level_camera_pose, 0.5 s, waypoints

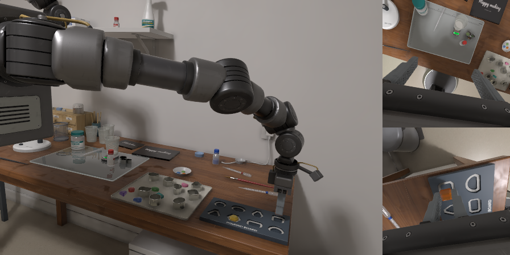R 295 400 714, 0 100 0, -39 0 -92, 22. L -467 48 1026, 7 97 25, 96 0 -28, 110. Base. Camera 1209, 1 22 97, 100 -6 0
R574600429500600500461500408022 L383512507507597525596500472110 B500500500

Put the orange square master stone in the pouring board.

R573605429500600500461500408020 L383512506
